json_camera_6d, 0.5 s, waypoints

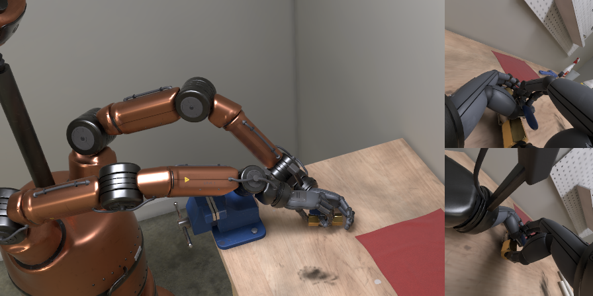R 237 173 1534, 42 69 59, 90 -25 -35, 40, tips 12 18 104, 18 72 105, 3 69 105, -10 68 103. L 282 185 1512, 8 76 -65, -100 7 -4, 44, tips 13 -11 104, 18 -68 105, 3 -68 105, -11 -68 102. Camera 1181, -10 -76 -65
{"right": {"position": [0.237, 0.173, 1.534], "rotation": [0.096, -0.683, 0.724, 0.903, -0.246, -0.352], "gripper": 0.040, "thumb": [0.012, 0.018, 0.104], "index": [0.018, 0.072, 0.105], "middle": [0.003, 0.069, 0.105], "ring": [-0.010, 0.068, 0.103]}, "left": {"position": [0.282, 0.185, 1.512], "rotation": [-0.011, -0.646, -0.763, -0.997, 0.068, -0.044], "gripper": 0.044, "thumb": [0.013, -0.011, 0.104], "index": [0.018, -0.068, 0.105], "middle": [0.003, -0.068, 0.105], "ring": [-0.011, -0.068, 0.102]}}

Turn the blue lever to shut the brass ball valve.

{"right": {"position": [0.237, 0.173, 1.533], "rotation": [0.099, -0.684, 0.723, 0.903, -0.243, -0.354], "gripper": 0.020, "thumb": [0.014, 0.034, 0.100], "index": [0.017, 0.060, 0.104], "middle": [0.003, 0.063, 0.104], "ring": [-0.010, 0.064, 0.102]}, "left": {"position": [0.285, 0.175, 1.520], "rotation": [-0.011, -0.647, -0.762, -0.997, 0.070, -0.045], "gripper": 0.042, "thumb": [0.014, -0.014, 0.105], "index": [0.018, -0.068, 0.105], "middle": [0.003, -0.068, 0.105], "ring": [-0.011, -0.068, 0.102]}}
